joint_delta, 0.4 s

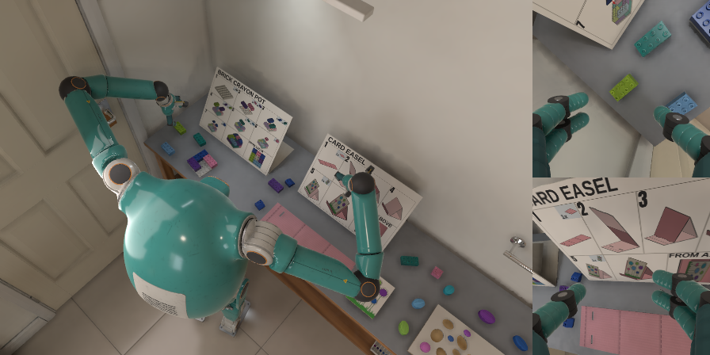R joints 4 74 33 125 84 -93 136, 378 -422 1039, 45 13 -88, -24 -93 -26, 68, tips 0 -45 146, 12 40 147, -12 40 147. L joints 115 82 -123 110 83 -48 68, 498 360 929, 32 6 -94, -91 -26 -33, 66, tips 0 42 145, 12 -41 147, -12 -41 146. Torso joints 475. Base. Camera -409 -406 2281, 49 18 -85, 38 -92 2

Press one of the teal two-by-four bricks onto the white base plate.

R417505533390427440559499t500504500i500501500m500501500 L504508502470511488382501t500500500i500500500m500500500 B500500500
